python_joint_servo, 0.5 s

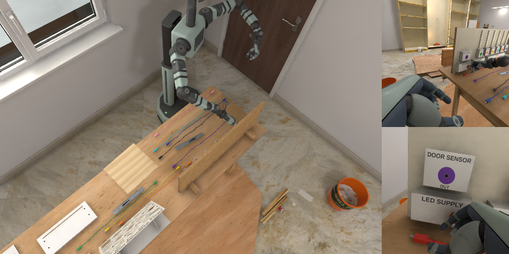R joints 62 54 80 80 -8 21 -40, 629 -289 51, 46 50 -73, 83 -54 15, 15, tips 13 20 104, 13 58 105, 5 37 63, -9 34 55. L joints 100 63 62 93 18 -41 -50, 490 191 222, -39 -68 -62, -87 50 0, 14, tips 13 -20 105, 13 -58 106, 5 -36 63, -8 -34 55. Torso joints 792. Base. Camera 766 -1427 1892, -20 44 -88, 88 48 5
right.servo_j([1.073, 0.942, 1.389, 1.394, -0.143, 0.374, -0.703])
right.gripper.move(0.015)
right.move_thumb(0.013, 0.020, 0.104)
right.move_index(0.013, 0.058, 0.105)
right.move_middle(0.005, 0.037, 0.063)
right.move_ring(-0.009, 0.034, 0.055)
left.servo_j([1.743, 1.108, 1.085, 1.627, 0.313, -0.724, -0.867])
left.gripper.move(0.014)
left.move_thumb(0.013, -0.020, 0.105)
left.move_index(0.013, -0.058, 0.106)
left.move_middle(0.005, -0.036, 0.063)
left.move_ring(-0.008, -0.034, 0.055)
torso.move(0.792)
base.move(0.000, 0.000, 0.000)

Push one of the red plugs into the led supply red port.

right.servo_j([1.051, 0.763, 1.355, 1.060, -0.167, 0.098, -0.711])
right.gripper.move(0.006)
right.move_thumb(0.013, 0.023, 0.104)
right.move_index(0.013, 0.055, 0.105)
left.servo_j([1.744, 1.110, 1.085, 1.630, 0.313, -0.722, -0.867])
left.move_middle(0.005, -0.036, 0.062)
left.move_ring(-0.008, -0.033, 0.056)
